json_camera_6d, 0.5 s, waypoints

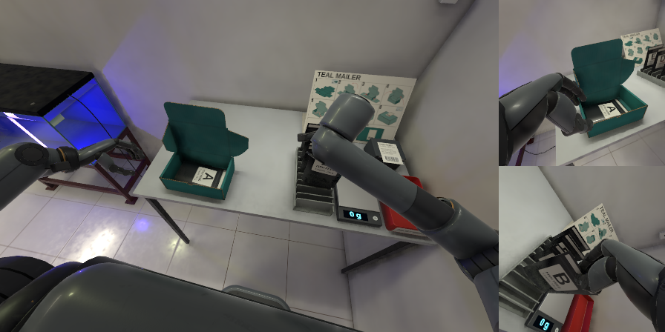R 254 -52 570, 34 62 70, 17 -78 60, 0, tips 17 40 122, 24 52 124, 6 50 124, -13 49 120. L -350 -7 586, 52 47 72, -18 88 -45, 40, tips 17 -19 123, 26 -75 125, 6 -75 124, -15 -75 121. Base. Camera 1464, 0 -61 -79
{"right": {"position": [0.254, -0.052, 0.570], "rotation": [-0.923, 0.085, 0.375, 0.174, -0.777, 0.605], "gripper": 0.000, "thumb": [0.017, 0.040, 0.122], "index": [0.024, 0.052, 0.124], "middle": [0.006, 0.050, 0.124], "ring": [-0.013, 0.049, 0.120]}, "left": {"position": [-0.350, -0.007, 0.586], "rotation": [0.838, -0.104, -0.535, -0.177, 0.876, -0.448], "gripper": 0.040, "thumb": [0.017, -0.019, 0.123], "index": [0.026, -0.075, 0.125], "middle": [0.006, -0.075, 0.124], "ring": [-0.015, -0.075, 0.121]}, "base": [0.000, 0.000, 0.000]}

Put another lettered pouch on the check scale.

{"right": {"position": [0.361, -0.037, 0.559], "rotation": [-0.923, 0.084, 0.376, 0.176, -0.776, 0.606], "gripper": 0.000, "thumb": [0.022, 0.073, 0.104], "index": [0.022, 0.032, 0.113], "middle": [0.006, 0.041, 0.119], "ring": [-0.013, 0.044, 0.118]}, "left": {"position": [-0.350, -0.007, 0.586], "rotation": [0.839, -0.104, -0.535, -0.177, 0.876, -0.448], "gripper": 0.040, "thumb": [0.017, -0.018, 0.123], "index": [0.026, -0.074, 0.125], "middle": [0.006, -0.075, 0.124], "ring": [-0.015, -0.075, 0.121]}, "base": [0.000, 0.000, 0.000]}
